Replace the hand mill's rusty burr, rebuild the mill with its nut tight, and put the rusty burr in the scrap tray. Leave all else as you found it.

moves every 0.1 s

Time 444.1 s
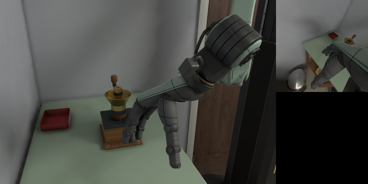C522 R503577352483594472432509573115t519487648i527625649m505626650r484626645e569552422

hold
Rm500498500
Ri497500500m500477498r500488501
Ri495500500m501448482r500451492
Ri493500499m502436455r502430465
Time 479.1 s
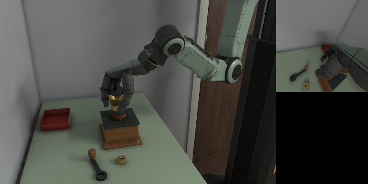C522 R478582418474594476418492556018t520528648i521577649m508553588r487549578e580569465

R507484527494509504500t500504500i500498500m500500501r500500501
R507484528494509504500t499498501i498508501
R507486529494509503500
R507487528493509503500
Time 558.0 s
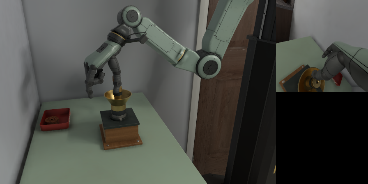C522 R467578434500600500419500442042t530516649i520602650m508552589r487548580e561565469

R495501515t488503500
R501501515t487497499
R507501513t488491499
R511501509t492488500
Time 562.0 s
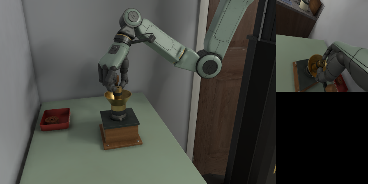C522 R478582443499600500452499412020t521527632i523579629m508553588r487548579e564566474

R500504500500484500500i499504502
R500502500500484499500t501501499i500501501
R500500500500483499500t500504500
R500500499500483500500t500505500
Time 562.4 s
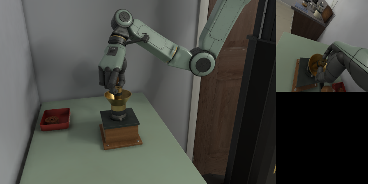C522 R478583443500600499476499403020t523528629i523582631m508552590r487548580e558564475

R500499499500484500500t500505500
R500500499500484500500t500504500
R500500500500488500500t500503500
R500500500500494500500t500503500
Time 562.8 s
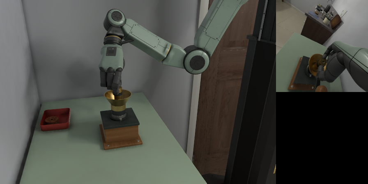C522 R478583443499600499496499400015t523533629i523582631m508552590r487548580e552562475

hold
Rt500500499i500499499
Rt500503498i501494498m500500498r500500498
Rt501510495i502488495m500499496r500500496
Rt502516493i503484493
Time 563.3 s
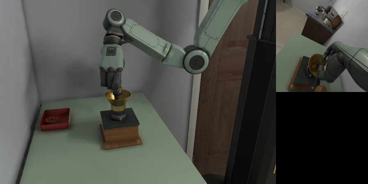C522 R478583443500600499496499400011t523535628i524577629m508552588r487548578e552562475

Rt501516493i502486494m500500496r500500496
Rt501518493i502485494m500500496r500500497
R500499500500505500500m500500496r500500497
R500500500500513500500i503484493m500500496r500501497
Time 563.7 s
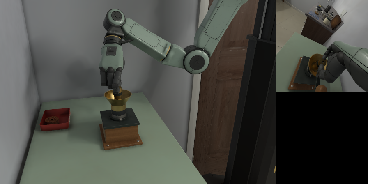C522 R478583443500600499493499400009t522536629i523577630m508552583r487548573e553562475

R500501500500523500500i503484492m500500496r500501497
R499501500500533500500
R499501501500539499500t504517491m500500497r500501497
R499501501500540500500
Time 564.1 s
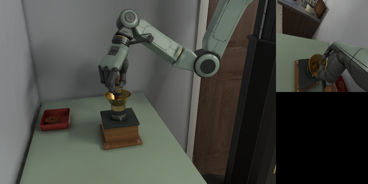C522 R478583443500600499451499413009t520536629i524577630m508552579r487550570e564566475

R499501501501540500500m500501498r500501498
R500500501501540500500t505518492r500501498
R500500502500539500500
R500501502500537500500t507518492m500502499r500501499
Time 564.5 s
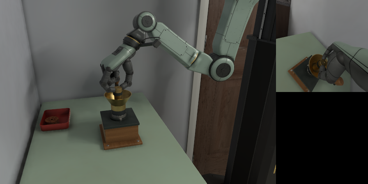C522 R479583443500600499411500455010t517536628i524577630m508553577r487551567e577569473

R500501502501537500500
R500501502501538500500
R500501503501537500500t512518491
R501501501500531500500
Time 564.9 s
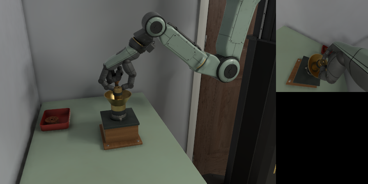C522 R479583445499600500400499508010t517536629i524575629m508554576r487552567e580569471

R501501497500524500500i503486494
R500501496500513499500
hold
R499501495
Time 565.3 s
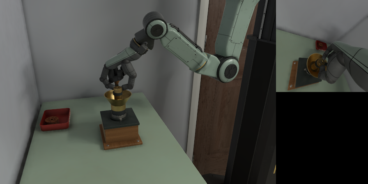C522 R479583446499600499404500530010t517536629i525575629m508554576r487552567e578569469

hold
Rt508513494i501490496
Rt502504499i500497499
R499501495t500499500i500501500
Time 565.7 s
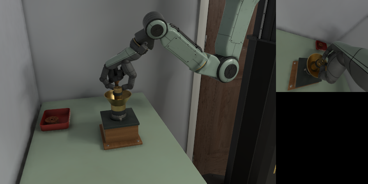C522 R479583445499600499404500530010t516536629i525575629m508554576r487552567e578569469

hold
R499501496500500500500t501498500i500501500
Ri500501500
Rt502496500i500503500
